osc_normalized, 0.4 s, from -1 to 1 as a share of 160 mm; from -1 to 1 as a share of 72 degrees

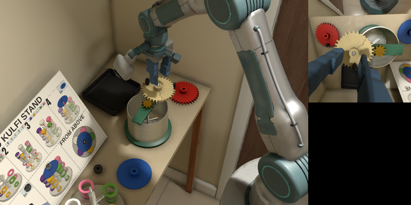R 569 -127 203, 1 0 -100, 8 100 0, 35. Camera -70 607 1234, 43 -49 -76, -75 -66 0

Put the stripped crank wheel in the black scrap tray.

[-0.006, -0.009, -0.205, 0.001, 0.002, -0.007, 0.22]
